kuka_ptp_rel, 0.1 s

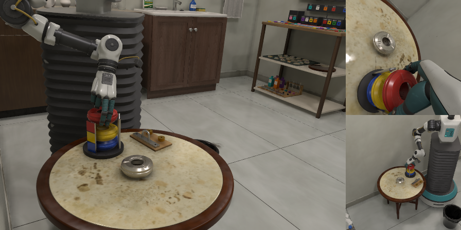R joints -45 27 125 -12 -83 91, 117 -398 639, -24 7 -97, 29 -95 -14, 91, tips 15 -8 124, 24 99 125, 6 99 126, -10 43 56, -22 42 51. Torso joints 264. Base. Camera 374 -1310 1030, -3 92 -38, 100 6 6

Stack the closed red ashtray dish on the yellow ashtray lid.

PTP_REL {A1 0.69, A2 -0.88, A3 -1.40, A4 -0.50, A5 0.92, A6 -0.53}
GRIP(76.4)
